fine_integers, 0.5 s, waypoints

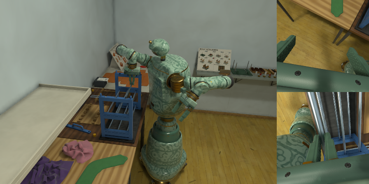R 364 72 363, 0 0 -100, 87 -49 0, 10. L 243 526 342, 63 0 -78, -18 -97 -15, 110. Base. Camera 819 1394 1004, -32 -83 -46, -94 35 2
36353,7180,36350,27105,15883,-47,983,24312,52639,34245,-28668,3387,-10192,11000,0,0,0

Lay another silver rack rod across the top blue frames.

36290,7071,34663,27098,15892,-49,0,24313,52617,34254,-28667,3388,-10190,11000,-2,-20,-1
